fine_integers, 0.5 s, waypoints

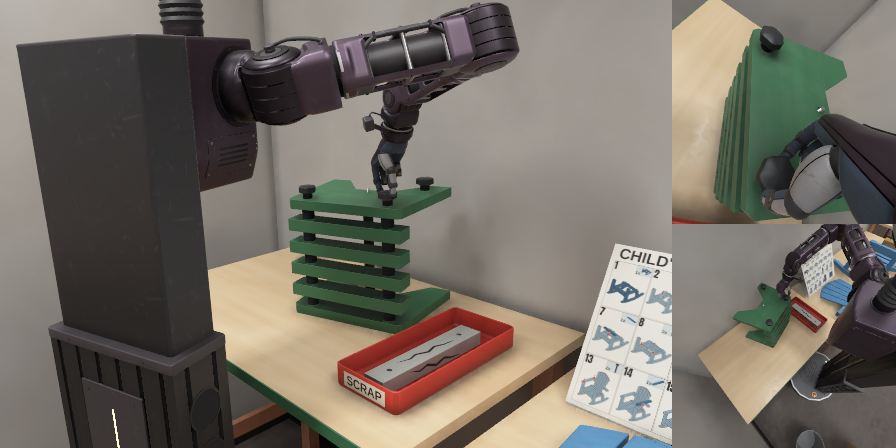R 424 -162 1043, -16 -21 -96, 58 77 -26, 19, tips 12 17 104, 13 60 106, 6 37 55, -8 34 49, -18 33 44. Base. Camera -625 -671 1290, 83 50 -26, 51 -86 -4
42395,-16173,104332,-9673,-28733,3850,1887,1197,1721,10421,1346,6043,10560,570,3693,5461,-811,3379,4923,-1780,3299,4396,0,0,0

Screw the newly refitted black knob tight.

42464,-16302,104350,-23377,-17480,2431,391,1360,2990,10186,1469,4584,10230,569,3742,5357,-814,3434,4818,-1778,3400,4311,2,-6,-1
